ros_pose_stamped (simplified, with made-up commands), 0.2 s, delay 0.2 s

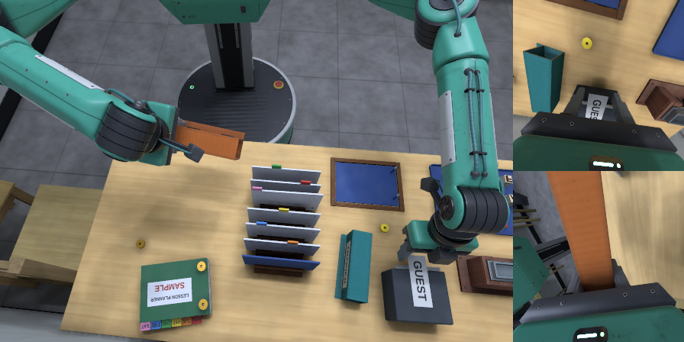R 563 -68 181, -48 12 -87, 84 -23 -50, 43. L 812 437 75, 18 -2 -98, 9 100 -1, 53. Base. Camera 919 107 768, -41 -1 -91, 2 100 -2
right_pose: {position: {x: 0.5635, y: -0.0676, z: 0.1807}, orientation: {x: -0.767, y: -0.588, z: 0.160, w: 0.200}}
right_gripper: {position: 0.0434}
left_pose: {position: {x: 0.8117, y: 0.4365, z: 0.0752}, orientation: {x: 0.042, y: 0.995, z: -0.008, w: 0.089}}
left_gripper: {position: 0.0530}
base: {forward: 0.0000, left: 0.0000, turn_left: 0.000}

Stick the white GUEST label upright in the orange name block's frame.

right_pose: {position: {x: 0.5637, y: -0.0676, z: 0.1806}, orientation: {x: -0.767, y: -0.588, z: 0.160, w: 0.200}}
right_gripper: {position: 0.0357}
left_pose: {position: {x: 0.8118, y: 0.4363, z: 0.0745}, orientation: {x: 0.042, y: 0.995, z: -0.005, w: 0.090}}
left_gripper: {position: 0.0335}
base: {forward: 0.0000, left: 0.0001, turn_left: 0.000}
